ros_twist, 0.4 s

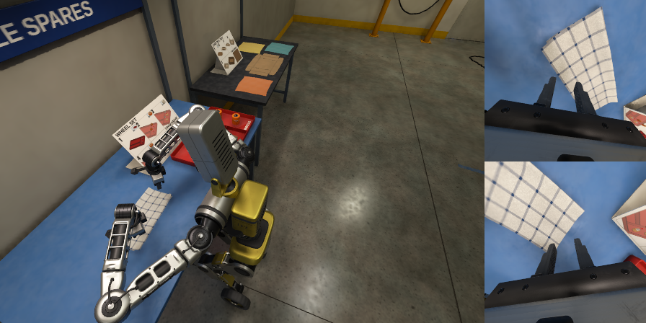R 429 0 94, 19 -1 -98, 78 -60 15, 35. L 358 228 92, 21 -11 -97, 78 -58 23, 36. Base. Camera -219 475 1005, 25 -63 -74, -93 -37 0

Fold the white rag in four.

right_twist: {linear: {x: 0.060, y: -0.002, z: 0.001}, angular: {x: 0.07, y: 0.28, z: -0.56}}
right_gripper: {position: 0.035}
left_twist: {linear: {x: 0.007, y: -0.086, z: 0.008}, angular: {x: 0.34, y: 0.10, z: -0.48}}
left_gripper: {position: 0.036}
cmd_vel: {linear: {x: 0.000, y: 0.000}, angular: {z: 0.000}}
